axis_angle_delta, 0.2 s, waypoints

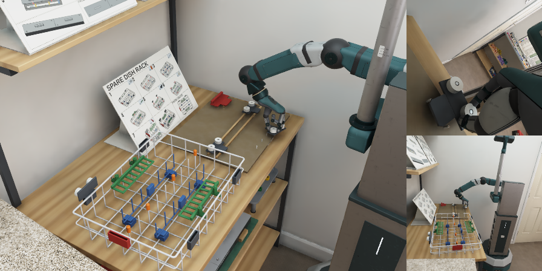R 29 524 55, -19 -11 -98, 32 -95 5, 8, tips 18 32 124, 15 65 125, 7 45 63. Base. Camera -1204 -105 998, 63 51 -58, 63 -78 0

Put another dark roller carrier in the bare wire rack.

position: -0.1 0.0 0.5; gripper: 0.0; thumb: -0.2 2.6 -1.0; index: 0.5 -2.8 -1.2; middle: 0.0 0.0 0.0
base: 0.0 0.0 0.0
